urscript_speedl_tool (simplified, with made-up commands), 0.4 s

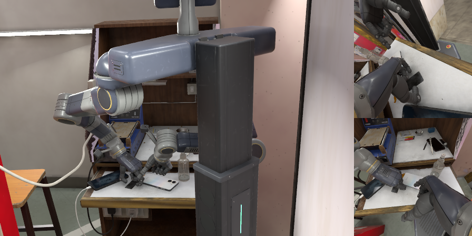R -144 669 1219, -61 79 8, 43 24 87, 64, tips 15 -7 124, 15 100 125, 6 44 74, -10 40 67, -21 39 60. L -222 770 1308, 0 100 0, -88 0 47, 27, tips 16 -18 107, 16 -76 108, 6 -44 75, -10 -40 66, -21 -39 59. Camera 1524, -2 35 94, 100 5 0

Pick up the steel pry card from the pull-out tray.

right: speedl(in_tool([0.000, 0.000, 0.000, 0.00, 0.00, 0.00]), a=5)
right: rq_move(84)
right: set_thumb([0.000, 0.000, 0.000])
right: set_index([0.000, 0.000, 0.000])
right: set_middle([0.000, 0.000, 0.000])
right: set_ring([0.000, 0.000, 0.000])
right: set_little([0.000, 0.000, 0.000])
left: speedl(in_tool([0.000, 0.000, 0.003, 0.00, 0.00, 0.00]), a=5)
left: rq_move(182)
left: set_thumb([0.000, 0.000, 0.000])
left: set_index([0.000, 0.000, 0.000])
left: set_middle([0.000, 0.000, 0.000])
left: set_ring([0.000, 0.000, 0.000])
left: set_little([0.000, 0.000, 0.000])
